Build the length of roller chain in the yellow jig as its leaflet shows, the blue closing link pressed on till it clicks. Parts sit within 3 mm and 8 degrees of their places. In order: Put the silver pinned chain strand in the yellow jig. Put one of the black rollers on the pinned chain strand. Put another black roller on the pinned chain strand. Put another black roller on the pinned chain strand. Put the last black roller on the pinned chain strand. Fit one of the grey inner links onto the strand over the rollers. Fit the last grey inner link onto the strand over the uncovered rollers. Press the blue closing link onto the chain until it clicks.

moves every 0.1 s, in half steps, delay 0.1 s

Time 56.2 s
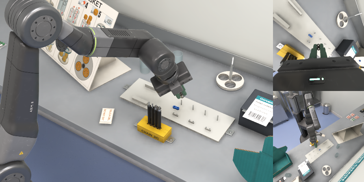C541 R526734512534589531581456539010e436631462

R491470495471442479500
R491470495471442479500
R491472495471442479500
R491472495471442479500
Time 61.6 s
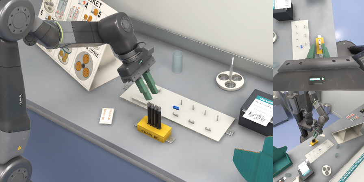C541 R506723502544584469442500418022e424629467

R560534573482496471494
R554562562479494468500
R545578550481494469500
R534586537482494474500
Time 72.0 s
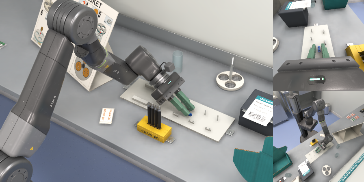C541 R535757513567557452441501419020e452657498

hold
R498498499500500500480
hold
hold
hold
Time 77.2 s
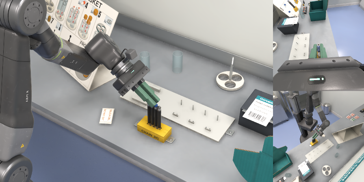C541 R506730496567557452442500419010e426633475

hold
hold
hold
R498494499500500500524
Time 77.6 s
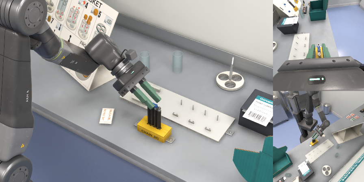C541 R506730496567557452442500419026e426633475

R492468502
R484438507
R470422517
R458422527
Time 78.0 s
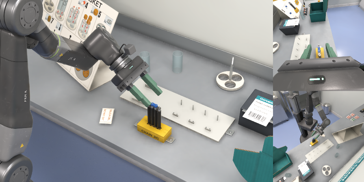C541 R503720498567557452442500419050e421630470

R460438526
R471456518
R486478508
hold
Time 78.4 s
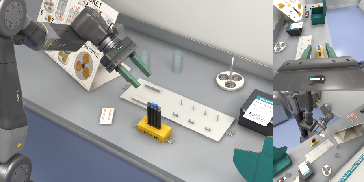C541 R497710502567557452442500419050e416628466

hold
hold
hold
R498498499
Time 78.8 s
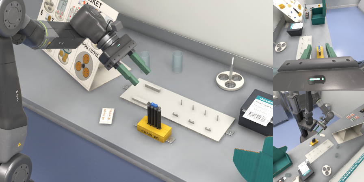C541 R497710502567557452442500419050e416628466

hold
hold
hold
hold
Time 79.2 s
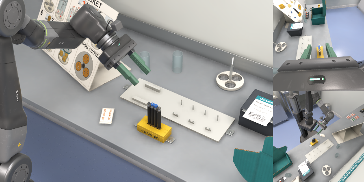C541 R497710502567557452442500419050e416628466

done
